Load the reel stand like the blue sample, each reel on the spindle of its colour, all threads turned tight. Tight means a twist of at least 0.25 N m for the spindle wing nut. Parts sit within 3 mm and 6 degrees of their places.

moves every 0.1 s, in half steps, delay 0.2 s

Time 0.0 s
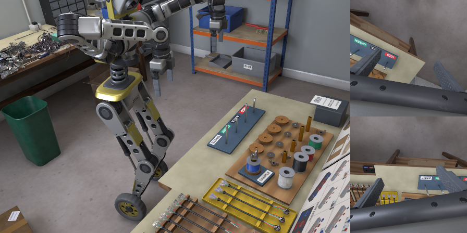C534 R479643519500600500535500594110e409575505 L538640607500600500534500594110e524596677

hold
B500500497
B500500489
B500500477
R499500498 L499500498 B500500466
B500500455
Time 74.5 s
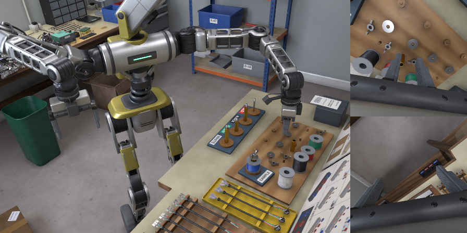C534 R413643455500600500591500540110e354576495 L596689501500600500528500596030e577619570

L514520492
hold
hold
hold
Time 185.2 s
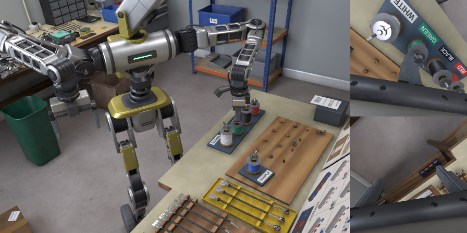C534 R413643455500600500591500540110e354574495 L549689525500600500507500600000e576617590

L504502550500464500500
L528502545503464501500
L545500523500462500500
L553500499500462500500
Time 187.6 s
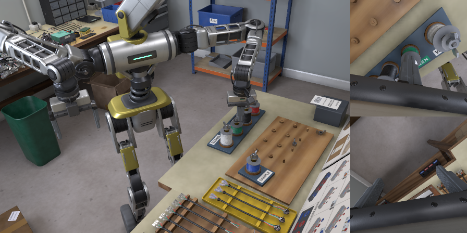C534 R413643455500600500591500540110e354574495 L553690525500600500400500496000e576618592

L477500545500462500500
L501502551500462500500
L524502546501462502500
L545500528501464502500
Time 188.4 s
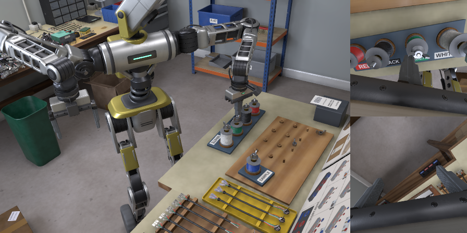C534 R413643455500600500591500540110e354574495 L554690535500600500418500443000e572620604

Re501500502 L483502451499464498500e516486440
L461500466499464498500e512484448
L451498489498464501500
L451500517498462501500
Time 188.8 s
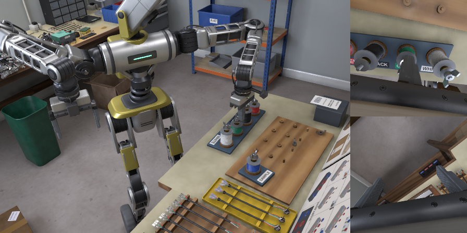C534 R413643455500600500591500540110e354574495 L554690526500600500437500423000e575619594

L464496524500462500500
L481486516501464502500
L502482510500472500500
L518484519500486500500
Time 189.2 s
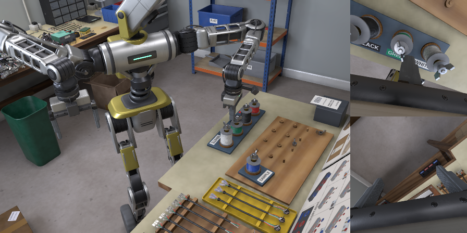C534 R413643455500600500591500540110e355574495 L545689528500600500460500408000e576618591

L519490521
L509496512
hold
hold
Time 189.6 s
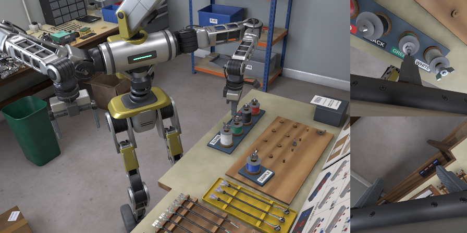C534 R413643455500600500591500540110e355574495 L548686531500600499469499405000e575619597

L506500500500500500527
L514500497
L516500496
L513504495
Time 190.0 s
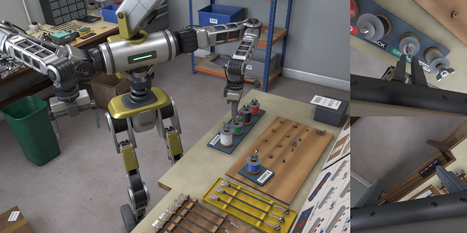C534 R413643455500600500591500540110e355574495 L549686531500600499469500405026e574619598

L507514497
L502526499
L500528500
L500522500
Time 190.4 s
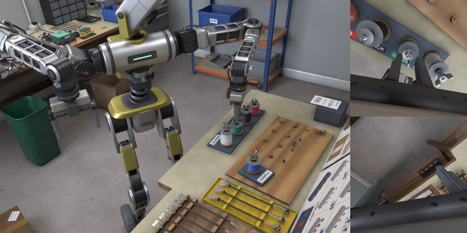C534 R413643455500600500591500540110e355574495 L551688531500600500469500405027e574619598

L500512500
hold
hold
hold
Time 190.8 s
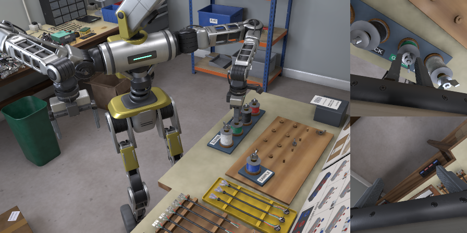C534 R413643455500600500591500540110e355574495 L551692531500600500469500405027e575620597

L500500500500500500473
hold
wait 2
L500500500500524500500
L500502500502566499500
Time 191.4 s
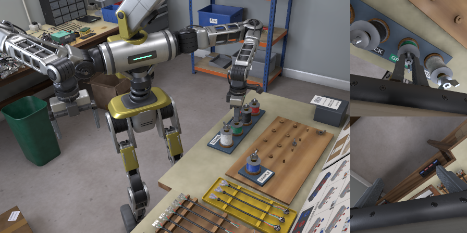C534 R413643455500600500591500540110e355574495 L551692531500600499469500405015e575620597

L500502500502596499500
L500502500501606502500
L500502500501598502500
L500502500500578500500
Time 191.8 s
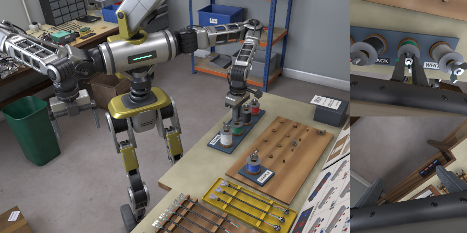C534 R413643455500600500591500540110e355574495 L551692531501600500433500426015e575620596

L500502500500564500500
L500502500500562500500
L500502500500562500500
L500502500500560500500
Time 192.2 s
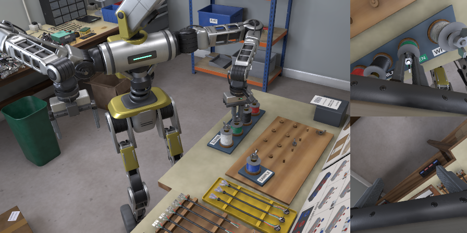C534 R413643455500600500591500540110e355574495 L551692531500600500401500484015e575620596

L500502500500560500500e501494497
Re497506497 L500502500500562500500
L502502499500554500500
L502502499500540500500
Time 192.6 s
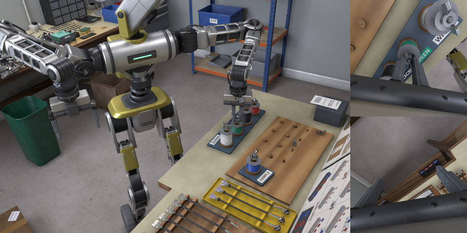C534 R413643455500600500591500540110e355574495 L551692531500600500403500522015e575620596

Re500500500 L502502499500528500500e501492497
L502502499500524500500
L500500500500494500500
hold
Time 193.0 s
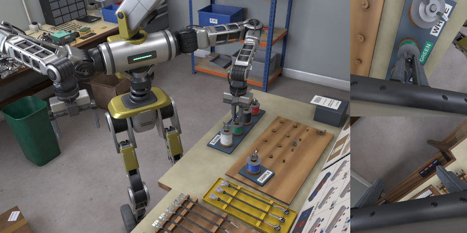C534 R413643455500600500591500541110e354575495 L551692531500600500413500549015e575619596

hold
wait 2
L500500500500500500525
hold
hold
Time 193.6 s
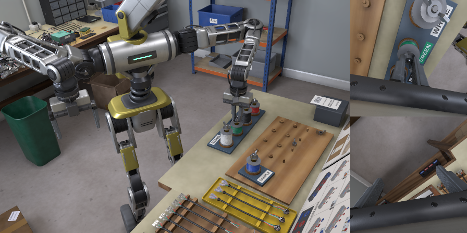C534 R413643455500600500591500540110e354575495 L551692531500600500412500547015e575619596

hold
L502492499
L507472497500498500500
L524458489500496500500
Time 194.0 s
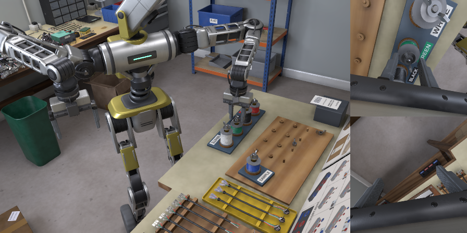C534 R413643455500600500591500540110e354575495 L551692531500600500412500547040e575619596

L556462474500494500500
L584476463500490500500
L597496456500490500500
L599512455500490500500
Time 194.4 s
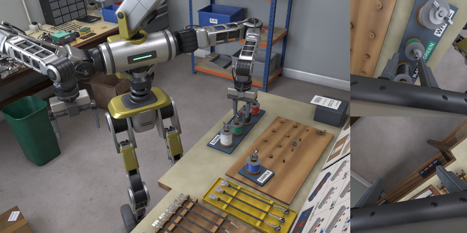C534 R413643455500600500591500540110e354575495 L557685528500600500410500544040e575618597

L599524455500490500500
L597530456499490498500
L597536458499490498500e506494438
L596542459499490498500
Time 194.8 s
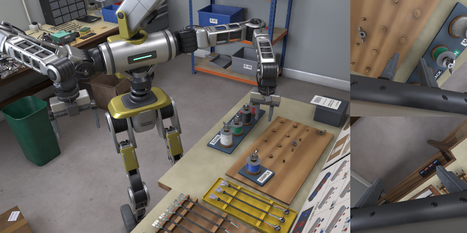C534 R413643455500600500591500540110e354575495 L579687518499600500407499537040e576617589

L589548459499490498500
L575550467499490498500
L551544478499492498500
L529532487
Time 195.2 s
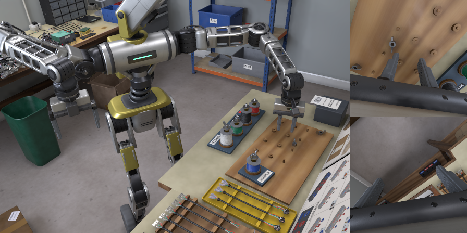C534 R413643455500600500591500540110e354575495 L599695509499600500405499530040e577617574

L512516493
hold
hold
L500520500500494500489
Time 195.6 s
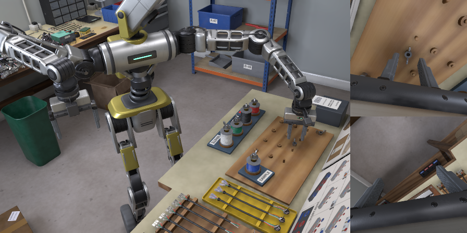C534 R413643455500600500591500540110e354575495 L607702506500600500404500527040e576621566

L502536499500490500500
L499538498
L499528498
L500514500
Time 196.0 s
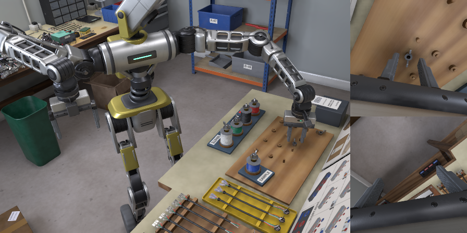C534 R413643455500600500591500540110e354575495 L607706506500600500403500523040e576622564

hold
L500500500
hold
hold
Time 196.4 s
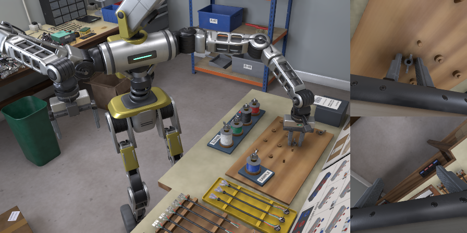C534 R413643455500600500591500540110e354575494 L607710506500600500403500522029e576624563

hold
L500500500500500500471
hold
hold
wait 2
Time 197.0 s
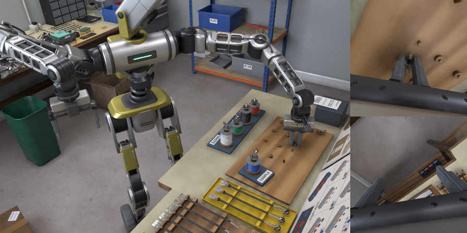C534 R413643455500600500591500540110e354575494 L607710506500600500403500522016e576624563

hold
L494490507500502500500
L485476517500506500500
L468462534500512500500
L447452553500520500500
L435448566500524500500
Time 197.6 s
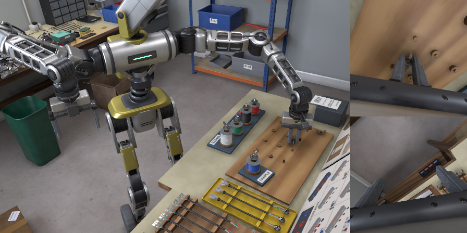C534 R413643455500600500591500540110e354575494 L605706508500600500403500526016e576623566

L431450572503526501500
L429450572503526501500
L428452573501528502500
L428452573501528502500
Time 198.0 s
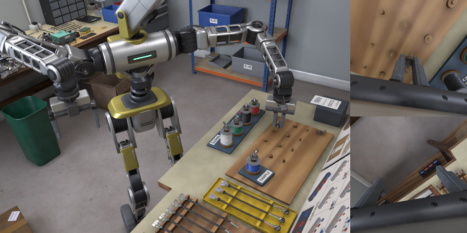C534 R413643455500600500591500540110e354575494 L591695522501600500410501543016e577619587

L428454575501526502500
L428456575503526501500e460526584
L429460572503526501500e458532579
L443476558501522502500
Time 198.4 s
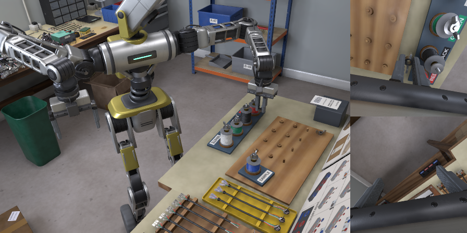C534 R413643455500600500591500540110e354575494 L575685538501600499420501560016e571621608

L465500537503514501500
L483512517503506501500
L494508507
hold
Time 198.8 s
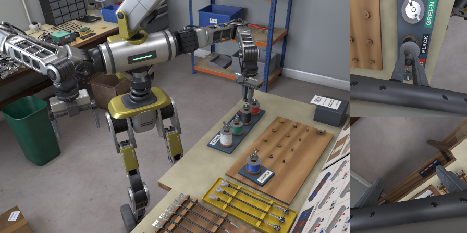C534 R413643455500600500591500540110e354575495 L564682549500600500429500570016e563626621

L500500500
hold
L500502500
L500506500
L502510499
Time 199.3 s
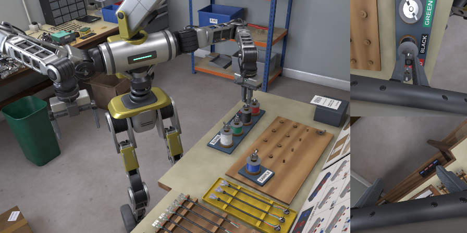C534 R413643455500600500591500540110e354575495 L564682549500600500429500570016e563626621

L501510497
L500508500
L500508500
L500508500
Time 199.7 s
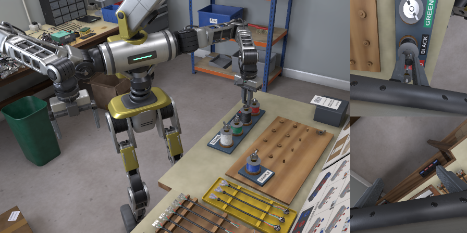C534 R413643455500600500591500540110e354575495 L564684549500600500429500570016e563626621

L500508500
L500508500
L500506500
L500506500
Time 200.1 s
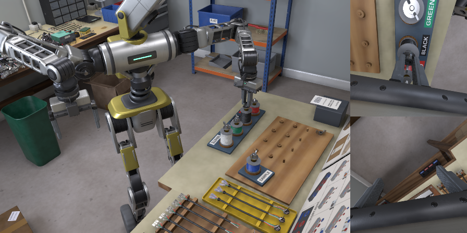C534 R413643455500600500591500540110e354575495 L564686549500600500429500570016e563625621

L500506500
L500508500
L500510500
L500500500
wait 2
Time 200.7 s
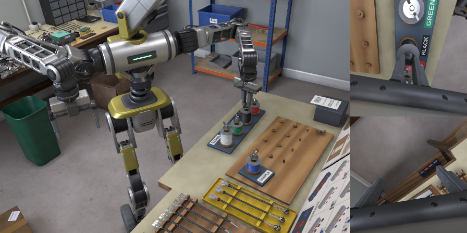C534 R413643455500600500591500540110e354575495 L564687549500600500429500570016e563625621

hold
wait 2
L502500499500546500500
L502500499500592500500
L502500499500610500500e500500500
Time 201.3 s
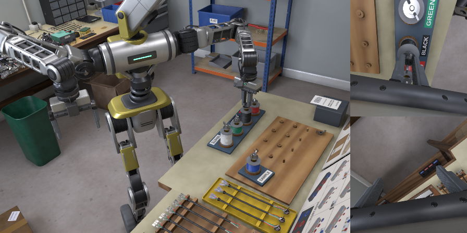C534 R413643455500600500591500540110e354575495 L564687549500600500432500573016e563625621

L502500499500612500500
L502500499500612500500
L502500499500604500500e500500500
L501500497500564500500
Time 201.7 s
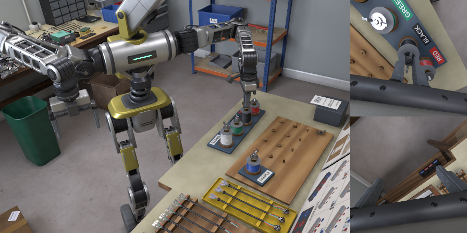C534 R413643455500600500591500540110e354575495 L564687549500600500496500600016e563625621

L501500497500524500500
hold
hold
L501500497500498500511
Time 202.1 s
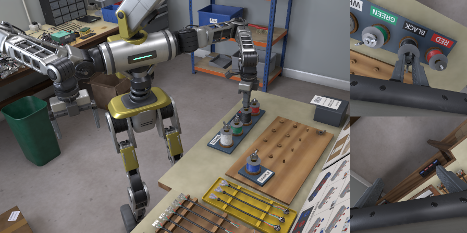C534 R413643455500600500591500540110e354575495 L564687549500600500545500589016e563625621

hold
hold
hold
hold
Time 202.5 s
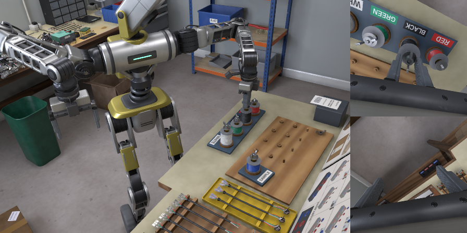C534 R413643455500600500591500540110e354575495 L564687549500600500545500590027e563625621

L501490502
L501478502
L500472500
L501472502
L504482511
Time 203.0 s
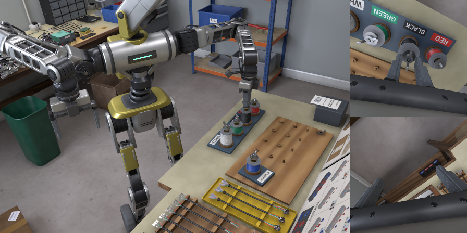C534 R413643455500600500591500540110e354575495 L564684549500600500544500590027e563625621

L509492518
L506496515
L502498506
hold
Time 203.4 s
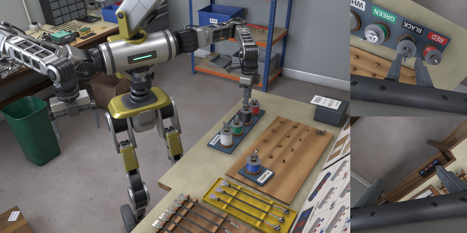C534 R413643455500600500591500540110e354575495 L565680551500600500544500590027e561625623

hold
L500502500500500500473
hold
hold
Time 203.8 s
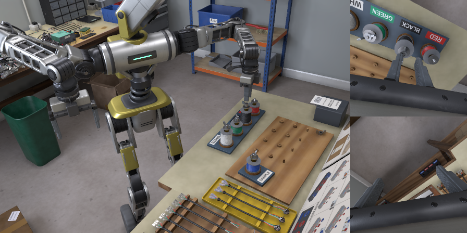C534 R413643455500600500591500540110e354575495 L566680552500600500544500590024e561625624

hold
L504504505
L508510516
L509516518500496500500
L504516511500488500500
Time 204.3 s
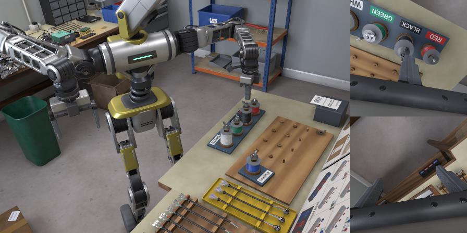C534 R413643455500600500591500540110e354575495 L566680552500600500544500590000e560625624

L508512493500482500500
L521506471500480500500
L517502455500478500500
L498502449500478500500
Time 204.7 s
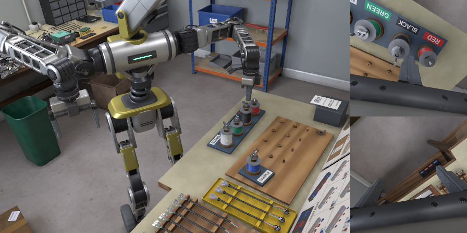C534 R413643455500600500591500540110e354575495 L568684554500600500537500593000e559625625

L477500457499480498500
L458500474500480500500
L449500496498480501500e500504496
L452500521498480501500e485516521
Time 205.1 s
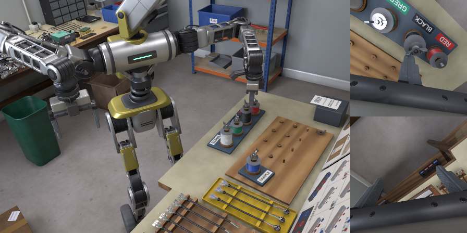C534 R413643455500600500591500540110e354575495 L568684545500600500522500598000e566623616

L470500539500480500500e473516541
L494500552500478500500
L517500549501478502500
L537500535501480502500
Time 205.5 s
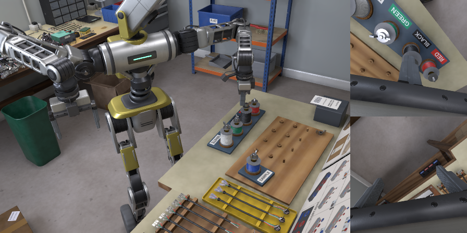C534 R413643455500600500591500540110e354575495 L559684547501600499507500600000e564625619

L549500511502480499500
L551502487502478499500
L538502464500480500500
L515500451500480500500
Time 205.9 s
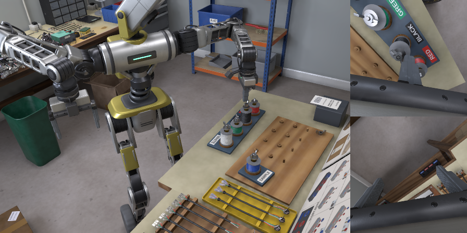C534 R413643455500600500591500540110e354575495 L565684554500600500491500600000e559626626

L491500450499480498500
L467500459499480498500
L453500484500480500500
L447500508500478500500
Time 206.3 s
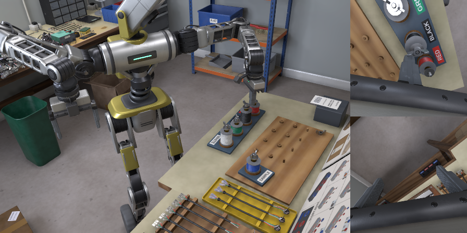C534 R413643455500600500591500540110e354575495 L569684546500600500475500597000e565623617

L458500529500478500500e480516531
L479500547498480501500
L501500551501480502500
L526502544501480502500
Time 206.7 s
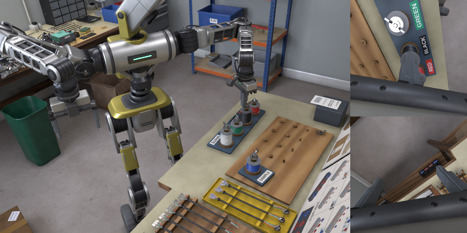C534 R413643455500600500591500540110e354575495 L560684546501600500460500592000e565624618

L544502524500480500500
L555502502502478499500
L547500477502478499500
L528500457500480500500
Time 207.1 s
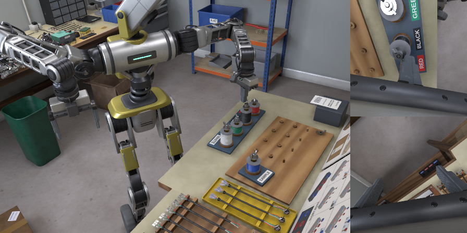C534 R413643455500600500591500540110e354575495 L563684554500600499447500585000e558627626

L506500448499480498500
L479500452499480498500
L461500470500480500500
L450500492498480501500
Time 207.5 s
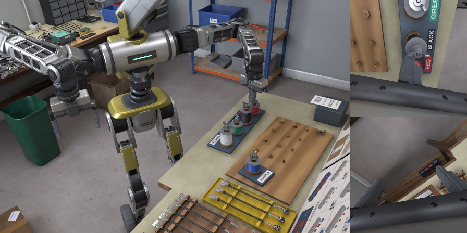C534 R413643455500600500591500540110e354575495 L570685547500600500434500575000e564624619

L453500516498480501500e488510518
L465500537500478500500e475518540
L485500549501478502500
L511500551501480502500
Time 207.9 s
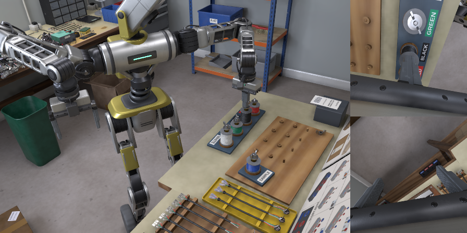C534 R413643455500600500591500540110e354575495 L561685545500600500423501564000e566624617

L536502538500480500500
L550502517502478499500
L550500491502480499500
L543500466502480499500
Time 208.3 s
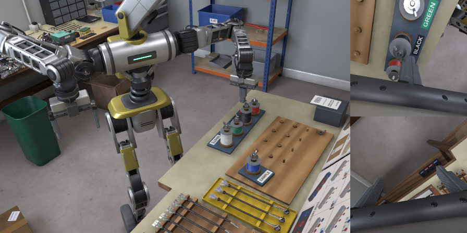C534 R413643455500600500591500540110e354575495 L562685554500600499414500551000e558627626

L522500453499478498500
L493500449499480498500
L471500458500480500500
L455500477500480500500
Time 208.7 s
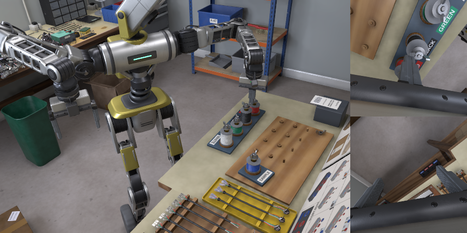C534 R413643455500600500591500540110e354575495 L570685549500600500407500537000e563625620

L450500504498480501500
L454500526498480501500e481514529
L472500543500478500500e469520546
L498500550501478502500e460522552
